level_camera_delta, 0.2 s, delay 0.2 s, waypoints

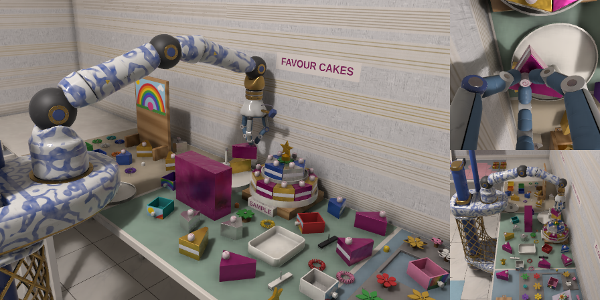R 105 463 1300, 0 100 -3, -98 0 -18, 12, tips 0 -14 145, 12 7 145, -12 7 145. Base. Camera 1391, 1 36 93, 100 -2 0

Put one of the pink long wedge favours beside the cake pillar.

R502518499500501500488t500507497i490495495m508496496 B500500500
